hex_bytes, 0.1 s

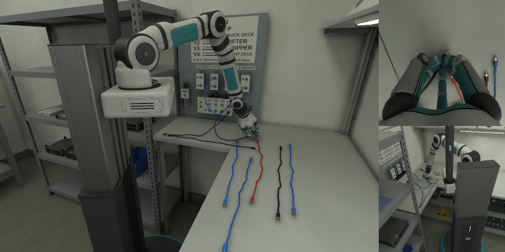R 367 502 1112, 49 85 20, 12 16 -98, 8, tips 0 -12 145, 10 -4 145, 6 9 145, -6 11 146, -11 -5 146. Base. Camera 530, -1 37 93, 100 2 0

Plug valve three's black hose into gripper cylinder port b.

82C7ED776800800800FFF8008337E77C081A7E67DA7DA7E781A7CD7E783481A7E7800800800
